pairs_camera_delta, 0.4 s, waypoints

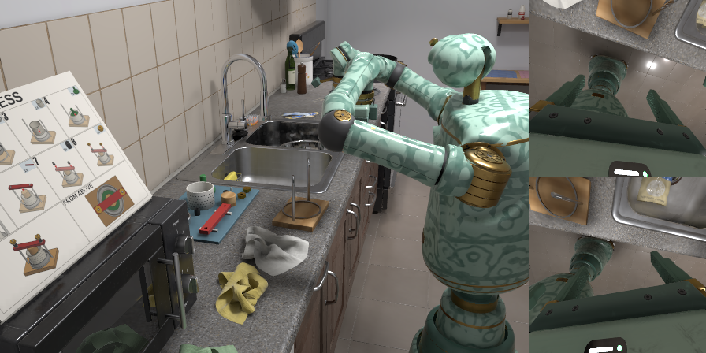R 247 -168 1622, 4 92 39, -11 -38 92, 110. L 263 -89 1426, 4 92 39, 25 -39 89, 110. Base. Camera 726, -4 -92 -39

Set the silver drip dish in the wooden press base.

R: position x=+0 y=+0 z=+0 rotation rx=+0.5 ry=+0.1 rz=-0.2 | L: position x=+0 y=+0 z=+0 | base forward=+25 left=-1 turn_left=+0.0
